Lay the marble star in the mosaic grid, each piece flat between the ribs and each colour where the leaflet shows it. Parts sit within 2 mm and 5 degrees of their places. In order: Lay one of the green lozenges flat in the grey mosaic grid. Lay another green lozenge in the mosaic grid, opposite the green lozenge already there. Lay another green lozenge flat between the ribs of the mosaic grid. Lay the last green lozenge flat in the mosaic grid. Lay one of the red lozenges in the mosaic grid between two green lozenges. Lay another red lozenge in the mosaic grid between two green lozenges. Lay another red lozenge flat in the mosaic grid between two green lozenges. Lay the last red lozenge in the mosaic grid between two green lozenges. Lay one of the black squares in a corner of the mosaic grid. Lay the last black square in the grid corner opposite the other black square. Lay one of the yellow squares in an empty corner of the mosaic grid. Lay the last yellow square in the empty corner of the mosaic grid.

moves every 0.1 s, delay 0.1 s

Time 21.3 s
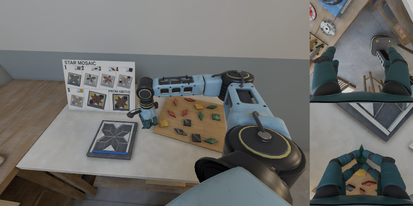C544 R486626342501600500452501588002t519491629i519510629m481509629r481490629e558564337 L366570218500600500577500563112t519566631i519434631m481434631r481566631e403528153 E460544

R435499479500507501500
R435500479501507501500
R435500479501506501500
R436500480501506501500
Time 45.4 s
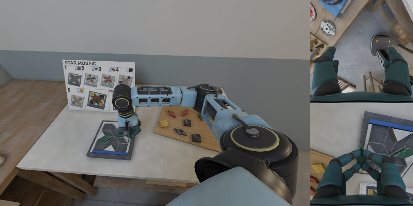C544 R469626331501600500401501487002t520491629i519510630m481509630r481491630e545578335 L366571218500600500577500563112t519566631i519434631m481434631r481566631e404529152 E460544

R463506481500486501500
R474506487500490501500
R486506493
R494505497
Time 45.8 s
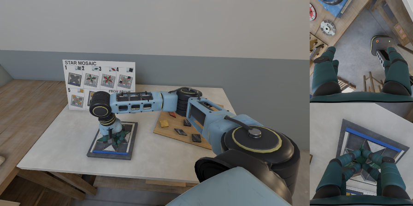C544 R454628324501600500405501468002t520491629i519510630m481509630r481491630e529580333 L366571218500600500577500563112t519566631i519434631m481434631r481566631e404529153 E460544

R499505499
R501504500
hold
hold
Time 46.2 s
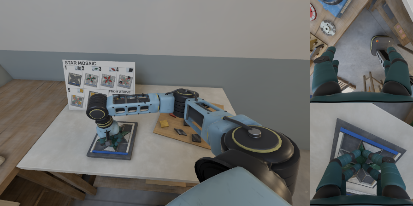C544 R452630323500600500405500468002t520491629i519510630m481509630r481491630e528580333 L366571218500600500577500563112t519566631i519434631m481434631r481566631e404529152 E460544

hold
hold
R501501500500499500500
R501503500500498500500
R501505500
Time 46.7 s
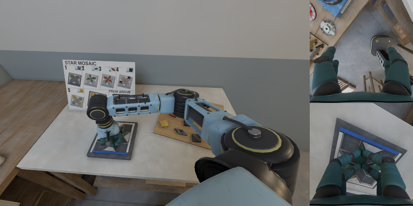C544 R452631323500600500406500467002t520491629i519510630m481509630r481491630e528581333 L366571218500600500577500563112t519566631i519434631m481434631r481566631e404529153 E460544

R502505500
R502505500
R502505500
hold
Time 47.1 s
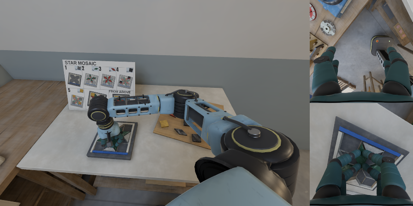C544 R453632323500600500406500466002t520491629i519510630m481509630r481491630e528581332 L366571218500600500577500563112t519566631i519434631m481434631r481566631e404529153 E460544

hold
hold
hold
R501499499500503500500t499510495i500483491m500482490r500518490
R500498499500505500500t499500499i500495497m500495497r500505497
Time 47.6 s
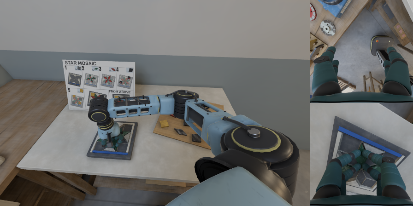C544 R453633323500600500406500466002t520491629i519510630m481509630r481491630e529581332 L366571218500600500577500563112t519566631i519434631m481434631r481566631e404529153 E460544

Rt499488502i500509501m500510501r500490501
R501497500t499485502i500515501m500516501r500485501
R502493501t499485502i500516502m500517502r500484502
R505489502t500493501i500510501m500510501r500490501
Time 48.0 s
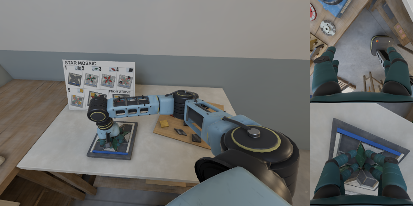C544 R452632323501600500405500470027t519478631i519521630m481521631r481479631e528581332 L366571218500600500577500563112t519566631i519434631m481434631r481566631e404529153 E460544

R515484506500502501500r500496500
R528482510500503501500r500499500
R544485517500505500500
R556492522500506500500
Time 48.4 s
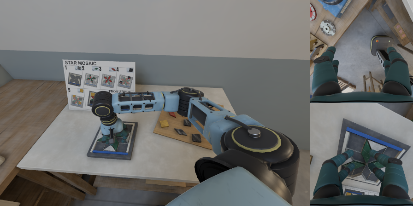C544 R458627325499600500404499472033t519475631i519525631m481525631r481475631e533580334 L366571218500600500577500563112t519566631i519434631m481434631r481566631e404529153 E460544

R563497526500506499500
R566500527500506499500
R567500526500506499500
R567500526500507499500
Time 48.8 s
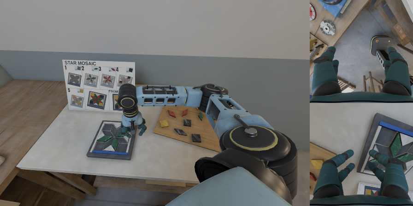C544 R478626334499600500402499479033t519475631i519525631m481525631r481475631e552577335 L366571218500600500577500563112t519566631i519434631m481434631r481566631e403529152 E460544

R567500526500507499500
R567500526500507499500
R566500526500507499500
R566500526499507499500
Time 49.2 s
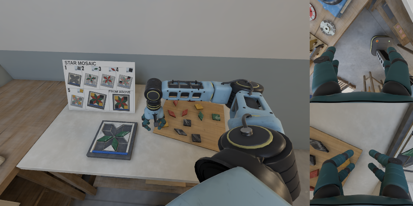C544 R504626344500600500401500488033t519475631i519525631m481525631r481475631e579566327 L366571218500600500577500563112t519566631i519434631m481434631r481566631e403529153 E460544

R565499526500507500500
R565499526500506500500
R566499526500506499500
R566499526500506499500
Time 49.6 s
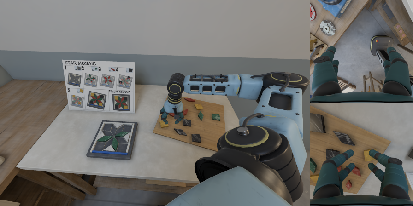C544 R526626353499600500400499496033t519475631i519525631m481525631r481475631e592553318 L366571218500600500577500563112t519566631i519434631m481434631r481566631e403529153 E460544

R566499526500507499500e519474475
R565500526500507500500e515480478
R565502525500507500500e512486481
R563505525501506499500
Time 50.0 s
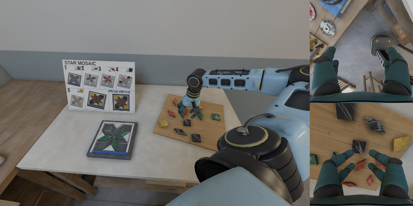C544 R546626361499600500400499503033t519475631i519525631m481525631r481475631e597546311 L366570218500600500577500563112t519566631i519434631m481434631r481566631e403529153 E460544

R555512521501506499500
R544517517501505499500
R530518511
R519516507500502499500
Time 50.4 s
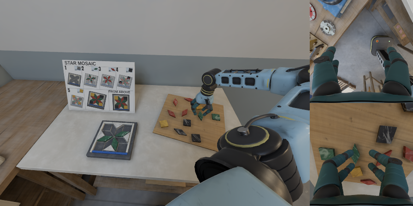C544 R565631369499600500401499510033t519475631i519525631m481525631r481475631e598544308 L366570218500600500577500563112t519566631i519434631m481434631r481566631e403529153 E460544

R509512502
R504508500
R501505499
R500503499
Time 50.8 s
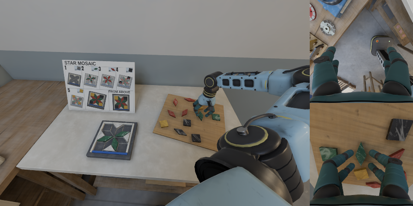C544 R568635370500600500401500511033t519475631i519525631m481525631r481475631e598545309 L366571218500600500577500563112t519566631i519434631m481434631r481566631e403529153 E460544

hold
hold
hold
R500503498t500506499i500496500m500495500r500505500
R500507497500501500500
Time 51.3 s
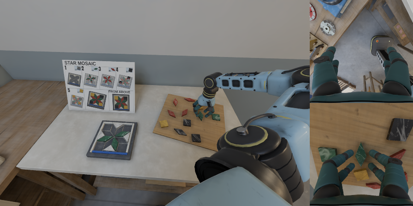C544 R567636370500600500401500511033t519475631i519525631m481525631r481475631e598545309 L366571218500600500577500563112t519566631i519434631m481434631r481566631e403529153 E460544

R500508497t500505500i500496500m500495500
R500506498t500504500i500496500m500495500r500505500
R501503499t500504500i500496500m500495500r500504500
Rt500505500i500496500m500495500r500505500
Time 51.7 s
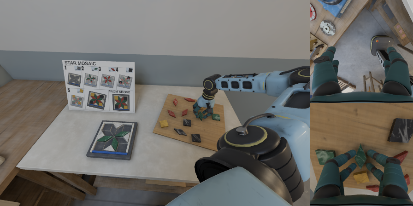C544 R567638369500600499401500512023t519481631i519521631m481519631r481480631e597546310 L366571218500600500577500563112t519566631i519434631m481434631r481566631e403529153 E460544

Rt500504500i500496500m500495500r500505500
Rt500504500i500496500m500495500r500504500
Rt500505500i500496500m500498500r500505500
Rt500499500i500496500m500501500r500499500
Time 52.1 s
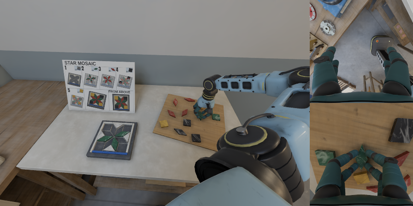C544 R568638369500600500401500512012t519487631i519516631m481515632r481486631e597546310 L366571218500600500577500563112t519566631i519434631m481434631r481566631e403529153 E460544

Rt500503499i500495499m500493498r500506498
Rt500509496i500486494m500483493r500515493
Rt500514494i500481491m500478490r500521490
Rt500508496i500488495m500486494r500514494
Rt500504499i500494498m500492497r500508497
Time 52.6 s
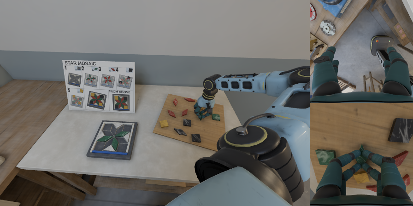C544 R568638370500600500401500512002t519491629i519510629m481509629r481490629e598546310 L366571218500600500577500563112t519566631i519434631m481434631r481566631e403529153 E460544

Rt500505498i500493497m500491496r500509496
Rt500506498i500492497m500490496r500510496
Rt500507497i500490496m500488495r500512495
Ri500489495m500487494r500513495
Rt500508496i500488494m500486493r500514493
Rt500509496i500486494m500485493r500515493
Rt499510496i500485493m500483492r500517492
R501500499t499510495i500484492m500482491r500518491
R501498499t499511494i500483491m500481490r500519490
R500494499t500512494i500482490m500480489r500520489
R499488498t500513494i500481490m500479488r500521489
R494478497500499500500
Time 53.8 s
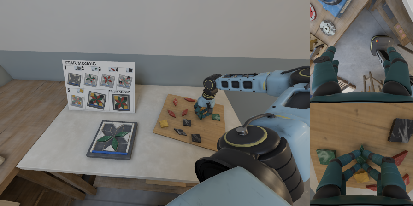C544 R567637369500600500401500512002t519491629i519510629m481509630r481491629e598545309 L366570218500600500577500563112t519566631i519434631m481434631r481566631e403529153 E460544

R486471496501497501500
R470472493500495500500
R455479489500494500500
R443488487500493500500
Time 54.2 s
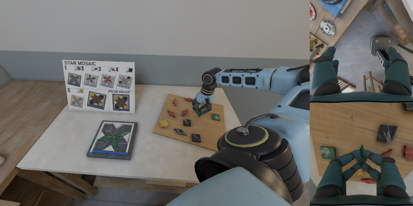C544 R559627367500600500400500507002t519491629i519510629m481509630r481491630e598544309 L366570218500600500577500563112t519566631i519434631m481434631r481566631e403529153 E460544

R438495485500493501500
R437498485500493501500
R437500485500493501500
R437499485500493500500
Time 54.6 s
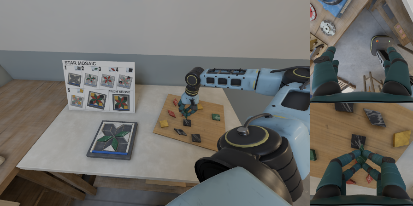C544 R537626363500600500400500499002t519491629i519510629m481509630r481491630e594550315 L366571218500600500577500563112t519566631i519434631m481434631r481566631e403529153 E460544

R437500485500493500500
R437499485500493501500
R437499485500493501500
R437500485500493501500
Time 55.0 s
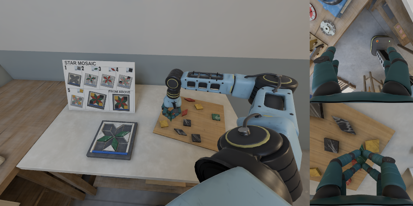C544 R515626358500600500400500490002t519491629i519510629m481509630r481491630e584562325 L366571218500600500577500563112t519566631i519434631m481434631r481566631e403529153 E460544

R437500485500493500500
R437500485500493501500
R437499485500493501500
R438499485500493501500
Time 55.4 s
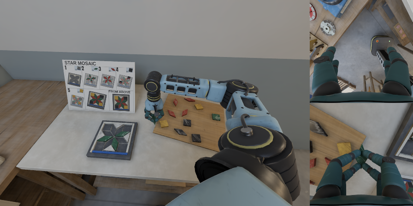C544 R496626354500600500401500483002t519492629i519510629m481509630r481491630e571570331 L366571218500600500577500563112t519566631i519434631m481434631r481566631e403529152 E460544

R438499485501493501500
R438500484501493500500
R438500484501493501500
R438500485500493501500
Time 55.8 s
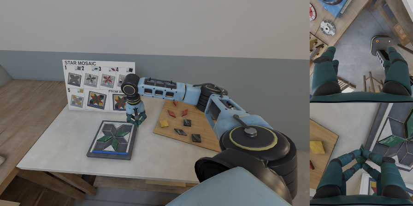C544 R471626348501600500403501474002t519492629i519510629m481509630r481491630e546578335 L366571218500600500577500563112t519566631i519434631m481434631r481566631e404529152 E460544

R439501486500493501500
R446503487500494501500
R455505489501495501500
R468506492501497501500
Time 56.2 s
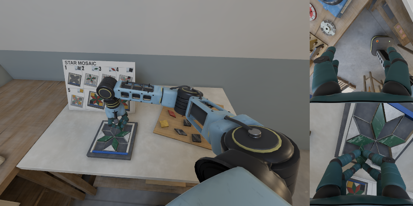C544 R454627344501600499405501467002t520492629i519510629m481509630r481491630e531579334 L366571218500600500577500563112t519566631i519434631m481434631r481566631e404529152 E460544

R479506495501498501500
R490506498
R496505499
R500505500
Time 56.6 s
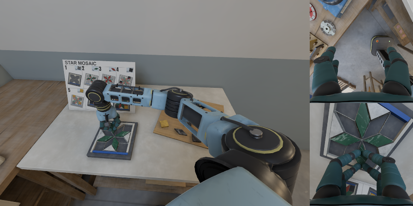C544 R446629343500600500406500465002t520492629i519510629m481509630r481491630e521579331 L366571218500600500577500563112t519566631i519434631m481434631r481566631e404529152 E460544

R502503500
R502502500
hold
hold
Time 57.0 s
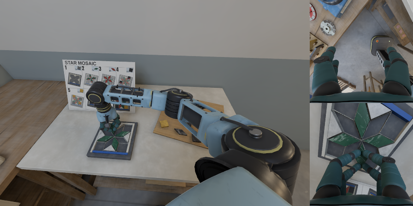C544 R446630343500600500406500465002t520492629i519510629m481509630r481491630e522580331 L366571218500600500577500563112t519566631i519434631m481434631r481566631e404529152 E460544

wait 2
R502501500500499500500
R502503501
R502504501
R502504500
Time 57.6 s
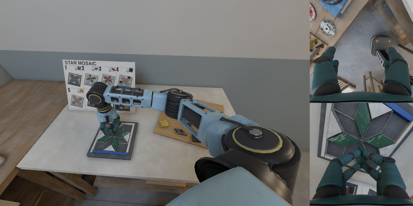C544 R446631343500600500407500465002t520492629i519510629m481509630r481491630e522580331 L366571218500600500577500563112t519566631i519434631m481434631r481566631e404529152 E460544

R502504500
R502504500
R501503500
hold
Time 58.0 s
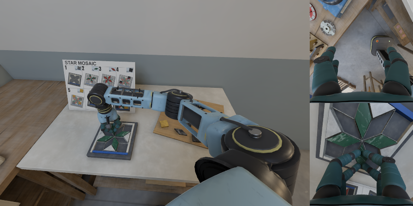C544 R446633343500600500407500464002t520492629i519510629m481509630r481491630e522580331 L366571218500600500577500563112t519566631i519434631m481434631r481566631e404529152 E460544

hold
hold
R502499500500502500500t499512494
R502498500500504500500t499506497i500488494m500487493r500513493
Rt499494500i500503499m500503499r500498499
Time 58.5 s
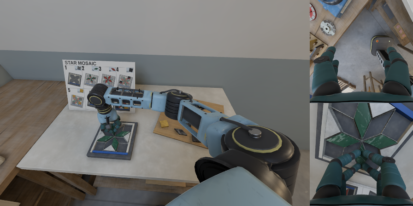C544 R446633343500600500406500465002t519491629i519510629m481509630r481491630e522581331 L366571218500600500577500563112t519566631i519434631m481434631r481566631e404529152 E460544

R501497500t499485501i500513501m500514501r500486501
R502493500t499483502i500516502m500517502r500484502
R505489500t500489502
R515484503i500506501m500507501r500494501
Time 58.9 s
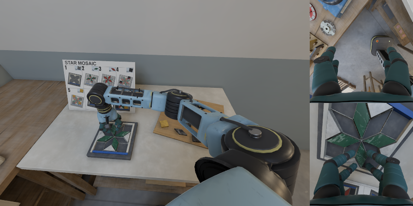C544 R446631343500600500405500468031t518476631i519523630m481522631r481477631e522580331 L366571218500600500577500563112t519566631i519434631m481434631r481566631e404529152 E460544

R527483507500498501500
R543486512500496500500
R556492516500494500500
R563497518499494500500
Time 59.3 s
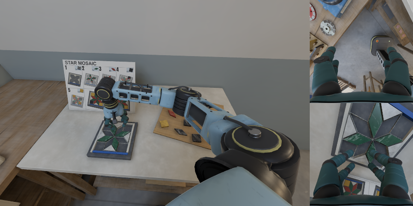C544 R456627346500600501406500465033t519475631i519524631m481525631r481476631e530579333 L366571218500600500577500563112t519566631i519434631m481434631r481566631e404529152 E460544

R566499519499494500500
R565500521499494499500
R565500522500493499500
R564500524500493499500
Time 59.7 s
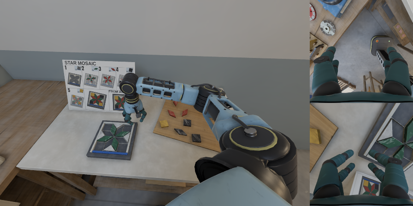C544 R480626353499600500410500457033t519475631i519524631m481525631r481476631e555577334 L366571218500600500577500563112t519566631i519434631m481434631r481566631e403529152 E460544

R564500526500493499500
R563499528499494499500
R562500528499494499500
R560502529500494500500
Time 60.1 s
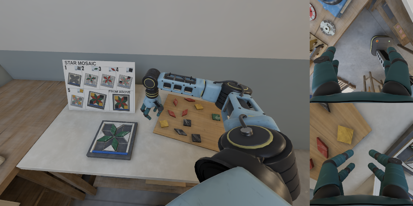C544 R499626361500600500413500451033t519475631i519524631m481525631r481476631e568572332 L366571218500600500577500563112t519566631i519434631m481434631r481566631e403529152 E460544

R558506528500494500500
R551512524500495499500
R542517518500495499500
R529518512
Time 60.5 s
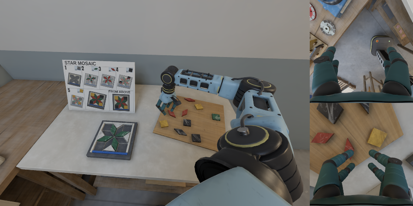C544 R518629371500600499416499445033t519475631i519524631m481525631r481476631e579566327 L366570218500600500577500563112t519566631i519434631m481434631r481566631e403529153 E460544

R518515507
R509511503501499500500
R504508500
R502505499
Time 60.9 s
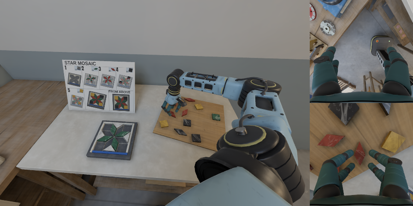C544 R524635373500600500418500443033t519475631i519524631m481525631r481476631e582565325 L366571218500600500577500563112t519566631i519434631m481434631r481566631e403529152 E460544

R501503499
hold
hold
R500500499
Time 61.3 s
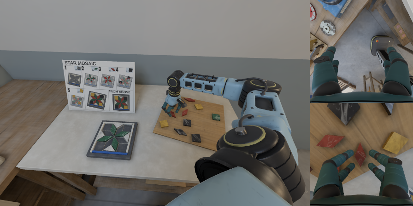C544 R524635373500600500418500443033t519475631i519524631m481525631r481476631e582565325 L366571218500600500577500563112t519566631i519434631m481434631r481566631e403529152 E460544

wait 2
R502503499t500506500i500496501m500495500r500505500
R503507499
R503508499t500506500i500495500m500495500r500505500
R501506500t500506500i500494500m500495500r500505500
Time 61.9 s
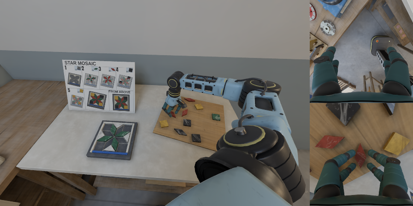C544 R525637373500600500418500443024t519481631i519521631m481520631r481480631e582565325 L366571218500600500577500563112t519566631i519434631m481434631r481566631e403529153 E460544

R500503500t500506500i500494500m500495500r500505500
Rt500506500i500494500m500495500r500505500
Rt500506500i500494500m500495500r500505500
Rt500501500i500497500m500495500r500505500
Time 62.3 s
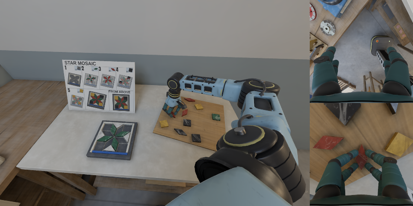C544 R525638373500600500418500443013t519487632i519516632m481515631r481485631e582566325 L366571218500600500577500563112t519566631i519434631m481434631r481566631e403529153 E460544

Rt500503499i500498499m500498499r500502499
Rt500509496i500488495m500489496r500511496
Rt500515493i500479490m500481491r500519491
Rt500513494i500481491m500483492r500517492
Rt500506498i500491497m500492497r500508497
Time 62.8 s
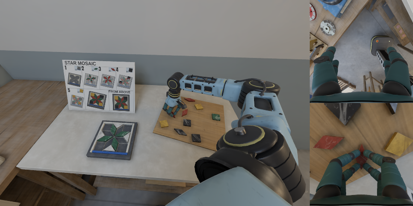C544 R525638374500600500418500443002t519492630i519510630m481509629r481491630e582566325 L366571218500600500577500563112t519566631i519434631m481434631r481566631e403529153 E460544

R501502499t500505498i500492497m500493497r500507497
Rt500506498i500490496m500491496r500509496
Rt500507497i500489495m500490495r500510495
Rt500508497i500488495m500489495r500511495
Rt500509496i500486494m500488494r500513494
Ri500485493m500486493r500514493
Rt500510496i500484493m500485493r500515493
Rt500511495i500483492m500484492r500516492
Rt500512494i500482491m500483491r500517491
R501501499i500480490m500482490r500519490
R501499499t499513493i500479489m500481489r500520489
R501494499t499514493i500478488m500480489r500521489
R500488498
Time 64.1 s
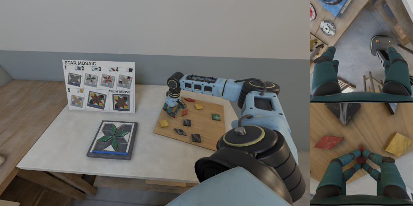C544 R525638373500600500418500443002t519492630i519510630m481509630r481491630e582566325 L366571218500600500577500563112t519566631i519434631m481434631r481566631e403529153 E460544

R496478496500498500500t500509496i500485493m500486493r500514493
R489471491500495500500
R474472482500492500500
R461478473500490500500t499511495i500483492m500484492r500516492
